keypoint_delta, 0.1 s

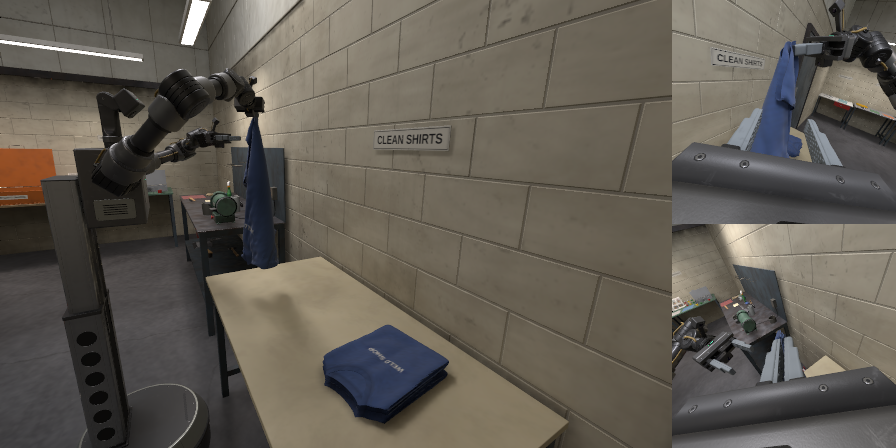R -351 -138 1396, -2 30 95, 100 0 2, 4. L -484 -40 1480, 86 0 -51, -51 0 -86, 60. Base. Camera 722, 0 24 97, 100 -2 0

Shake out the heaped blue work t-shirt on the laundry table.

R500500500495499499504499499 L525500484501500503497500495
